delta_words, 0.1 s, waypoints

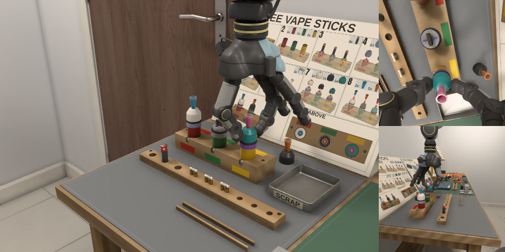R 102 346 741, 1 100 0, 88 0 47, 26, tips 0 -26 175, 30 111 168, 0 23 177, -30 112 167. Camera 448, -1 42 91, 100 3 0

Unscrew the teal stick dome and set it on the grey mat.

R up 1 ccw 46 close 14t500508498i500490505m500488496r500487508
